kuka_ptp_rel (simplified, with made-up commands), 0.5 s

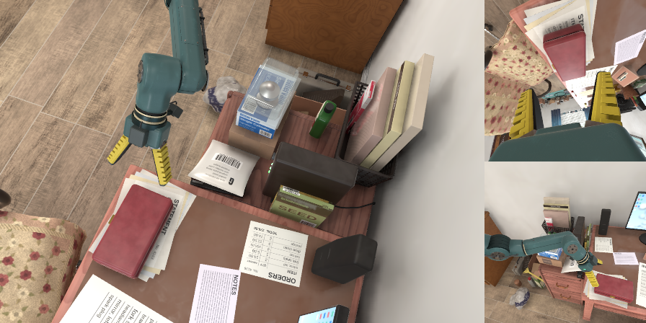R joints -25 -20 56 54 -19 -60 35, 479 89 170, 57 -5 -82, 9 100 0, 92. Torso joints 532. Base. Camera 749 340 1001, -41 -5 -91, -30 95 8

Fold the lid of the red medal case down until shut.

END
